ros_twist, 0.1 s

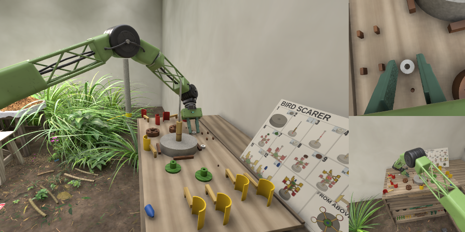R 1026 -80 22, -23 -57 -79, -93 37 0, 33. Base. Camera 433 -738 413, 54 78 -32, 83 -56 3

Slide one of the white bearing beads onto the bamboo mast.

twist: {linear: {x: 0.000, y: 0.001, z: -0.003}, angular: {x: 0.00, y: 0.00, z: 0.00}}
gripper: {position: 0.000}
cmd_vel: {linear: {x: 0.000, y: 0.000}, angular: {z: 0.00}}
